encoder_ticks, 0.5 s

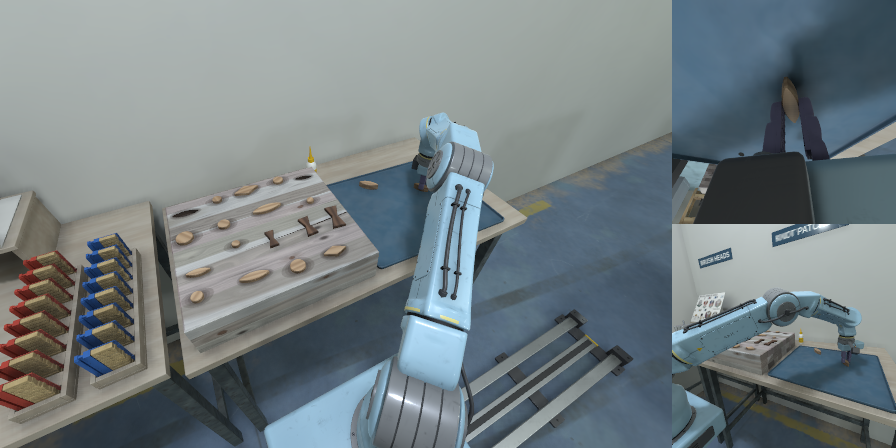R joints 48 64 17 48 -41 83 -92, 582 -460 30, 0 0 -100, 57 -82 0, 15. Torso joints 399. Base. Camera 13 148 630, 63 -32 -71, -45 -89 0
2590,2774,2247,2592,1585,2995,996,15,399,0,0,2048

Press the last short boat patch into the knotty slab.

2572,2723,2244,2601,1580,3045,978,0,399,0,0,2048
